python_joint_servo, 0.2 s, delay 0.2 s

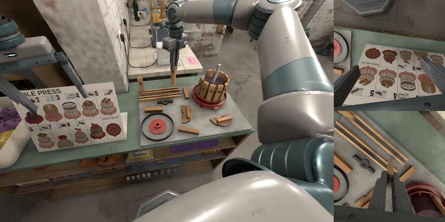R joints 110 43 -113 78 -74 83 16, 698 -359 218, 1 0 -100, 26 -96 0, 11. L joints 112 35 -88 111 -68 97 -103, 520 143 334, 0 0 -100, 0 100 0, 128. Torso joints 669. Base. Camera 126 -35 610, 58 -28 -76, -44 -90 0
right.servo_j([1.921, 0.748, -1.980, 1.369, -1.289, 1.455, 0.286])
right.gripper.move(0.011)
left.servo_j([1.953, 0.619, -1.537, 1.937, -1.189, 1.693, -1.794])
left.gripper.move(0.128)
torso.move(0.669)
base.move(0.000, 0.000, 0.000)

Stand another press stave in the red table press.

right.servo_j([2.020, 0.950, -2.075, 1.470, -1.300, 1.466, 0.881])
right.gripper.move(0.000)
left.servo_j([1.952, 0.619, -1.538, 1.938, -1.190, 1.693, -1.794])
